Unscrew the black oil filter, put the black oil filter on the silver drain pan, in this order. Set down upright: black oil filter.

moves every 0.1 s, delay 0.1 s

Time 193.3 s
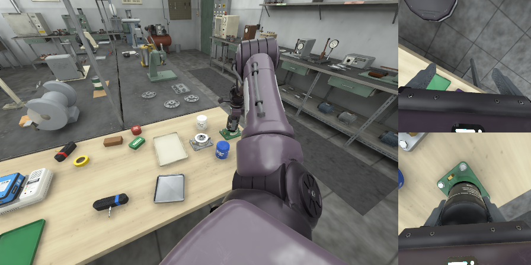C541 R550631417500600500502500600068e535524345 L384581201500600500441500419110e428506140 E446541

R499493499500453500500
R501498498500467500500
R502501499500482500500
R502500499
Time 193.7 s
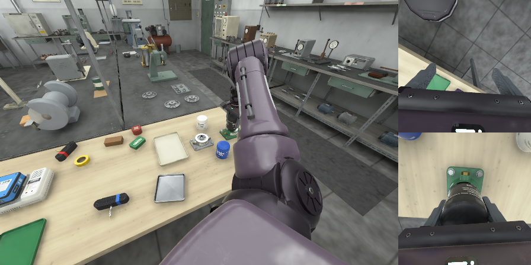C541 R550630418501600500442500581068e531526346 L384581202500600500441500419110e428506141 E446541

hold
R501498498500500500500
hold
R500495498
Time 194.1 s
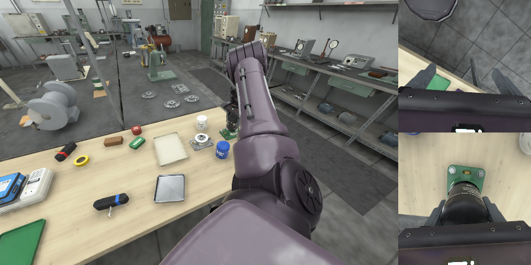C541 R550630418500600500440500580068e531526346 L384581202500600500441500419110e428506140 E446541

R500483498
R497470496
R485467483
R476473469
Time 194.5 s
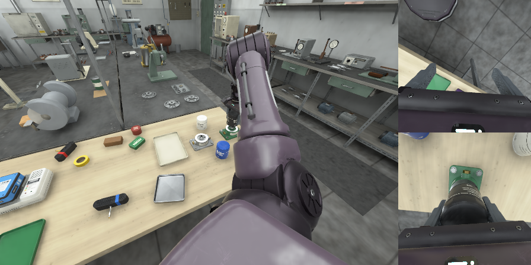C541 R548622417500600500440500580068e530522344 L384581202500600500441500419110e428506140 E446541

R476484470
R481495477e503477484
R485500480e521477484
R485499480e520481485
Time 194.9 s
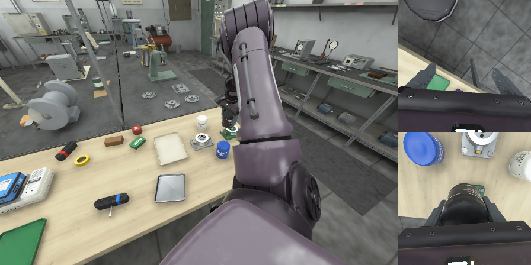C541 R539617406500600500440500580068e524509336 L385581202500600500441500419110e429506141 E446541

R480498475e518483485
R470498465500500500500e521482483
R464498458e522484483
R463498456e523490486
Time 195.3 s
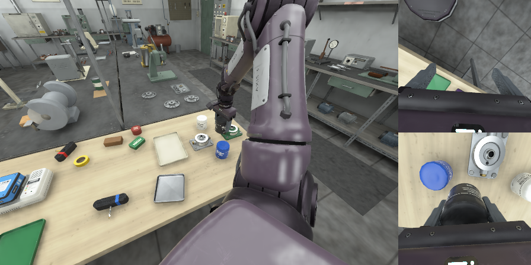C541 R528617393500600500440500580068e533500328 L384581202500600500441500419110e428506141 E446541

R464498456e527497491
R464499456e530504496
R464500457e529512503
R464500456e527519510
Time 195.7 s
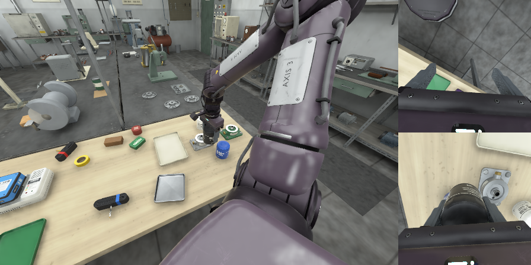C541 R511617374500600501440500580068e546498324 L385581202500600500441500419110e428506141 E446541

R464499457e520523515
R463498457e504516514
R463499457e488505511
R464499456
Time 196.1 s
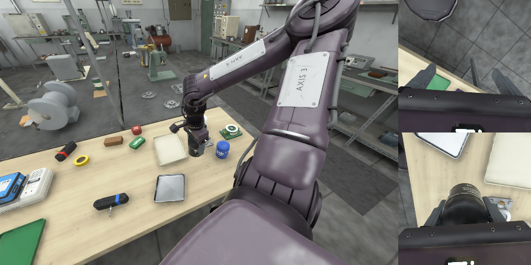C541 R494617355500600501440500580068e554506329 L384581202500600500441500419110e428506141 E446541

R464499456e478505513
R464500456499500501500e473506513
R464505458e467509515
R467514461e462518519
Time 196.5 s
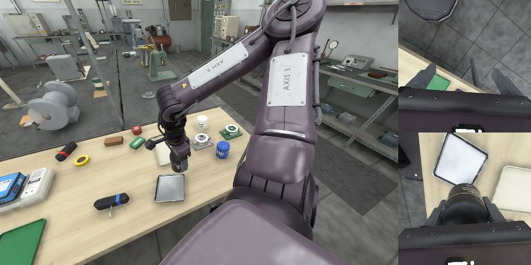C541 R478618336500600500440500580068e544507334 L385581202500600500441500419110e428506141 E446541

R474525469e464526521
R487534483e470526517
R496534495e479519511
R500525499
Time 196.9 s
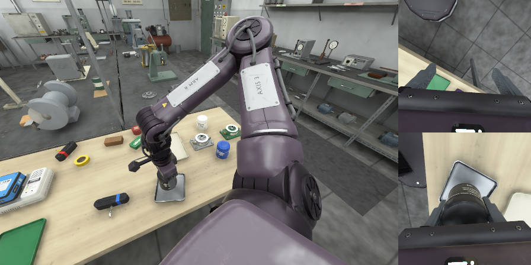C541 R469630325501600500440500580068e529516342 L385581202500600500441500419110e429506141 E446541

R502514499
R502505500
hold
hold
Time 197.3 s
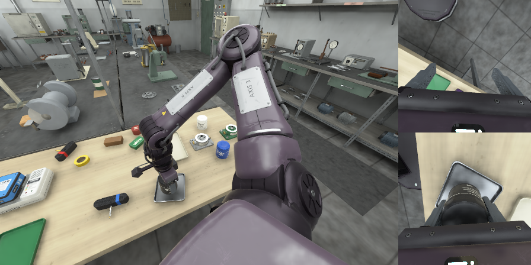C541 R469636325500600500440500580068e525519343 L385581202500600500441500419110e428506141 E446541

hold
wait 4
R502505500
R503512500
R502514501
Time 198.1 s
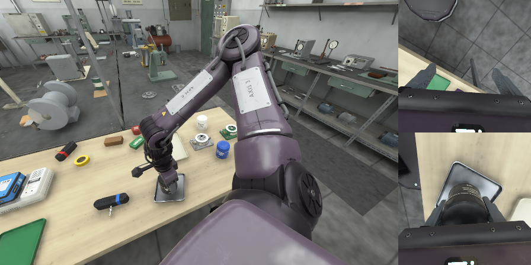C541 R469637325500600500440500580068e525520344 L385581202500600500441500419110e428506141 E446541

R501512501
R501509500
R501506499
R501504500
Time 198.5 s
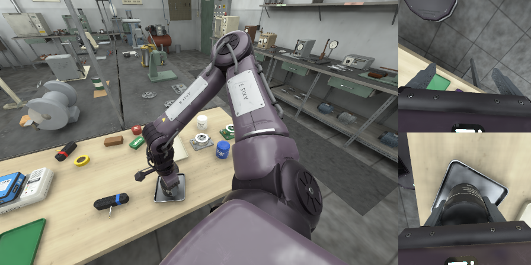C541 R470642325500600500440500580068e522522345 L385581202500600500441500419110e428506141 E446541

hold
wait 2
R501505500500500501526
hold
hold
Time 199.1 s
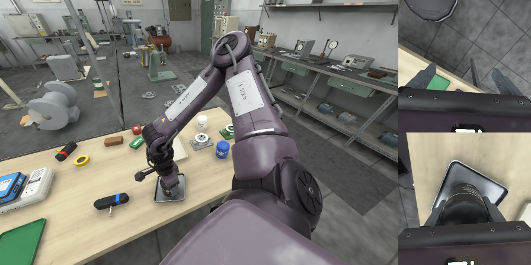C541 R469642326500600500440500580068e521523345 L384581202500600500441500419110e428506142 E446541

hold
hold
R502498499
R502496499
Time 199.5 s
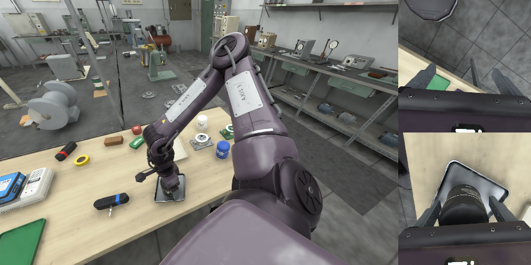C541 R470644325500600500440500580094e521523345 L385581202500600500441500419110e429506141 E446541

R501486499
R501474499
R501462500
R502454501e523483492
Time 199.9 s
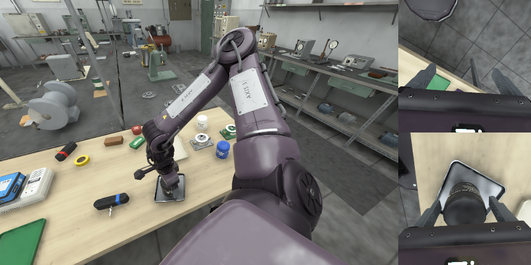C541 R470638325499600500440499580094e525520344 L385581202500600500441500419110e428506141 E446541

R506452504e528486491
R512455509e532489490
R523466519e539499493
R532477528e544510496
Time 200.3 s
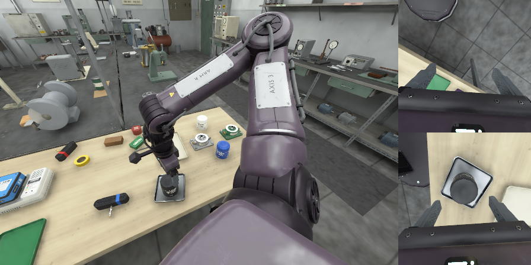C541 R472618327499600500440499580094e539514340 L385581202500600500441500419110e428506141 E446541

R536485532e543514495
R535488530e536506490
R530490525e525497486
R523492519e515492487
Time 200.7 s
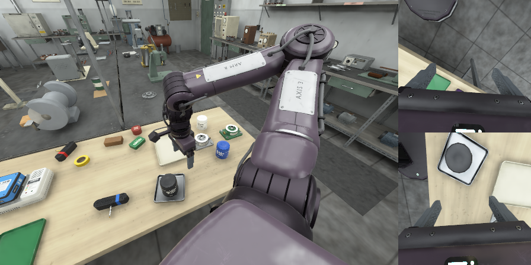C541 R486610340498600499440500580094e558519337 L384581202500600500441500419110e428506141 E446541

R513495510e506494492
R505498503
hold
hold
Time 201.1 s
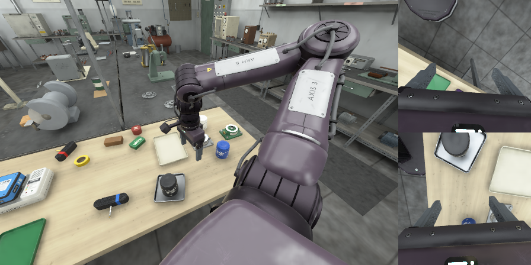C541 R492607345499600500440500580094e563517333 L384581202500600500441500419110e428506141 E446541

hold
hold
hold
hold
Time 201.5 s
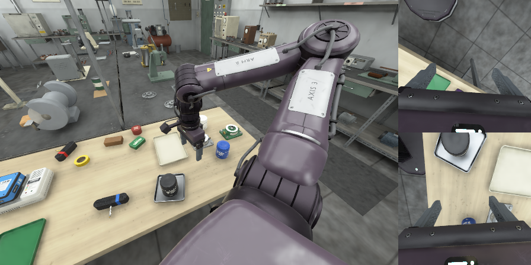C541 R492607345499600500440500580094e563517333 L384581202500600500441500419110e428506141 E446541

hold
hold
hold
hold
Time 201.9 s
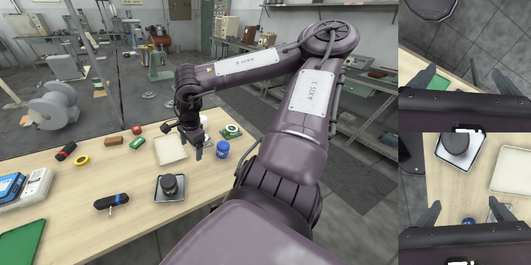C541 R492607345499600500440500580094e563517333 L384581202500600500441500419110e428506141 E446541

done
